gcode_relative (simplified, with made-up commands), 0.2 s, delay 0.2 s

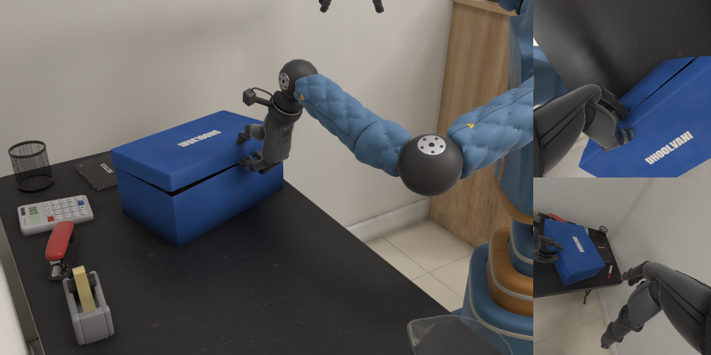R 511 -23 382, 0 0 -100, 100 0 0, 96, tips 17 -13 122, 29 106 123, 6 107 125, -18 107 121. L 680 247 145, 78 -45 -44, 35 -26 90, 24, tips 17 -27 123, 25 -66 125, 6 -68 125, -14 -62 120. Camera 338 1278 685, 24 -84 -49, -96 -26 -2

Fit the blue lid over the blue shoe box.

T2 G91 G1 X-0.6 Y2.4 Z-3.4 A-0.7 B-0.2 C0.0 S9.1
